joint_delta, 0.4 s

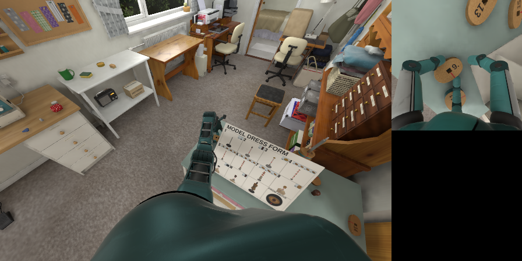R joints 35 42 52 -11 -61 160, 496 -380 803, -31 -26 -91, -91 37 21, 53, tips 0 -35 152, 29 17 152, -31 18 152. Torso joints 644. Base. Head -24 52. Camera 98 -31 1532, 56 -25 -79, -41 -91 0

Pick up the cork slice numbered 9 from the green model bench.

R500499552504450489482t500504499i496498499m505497499 B500500500
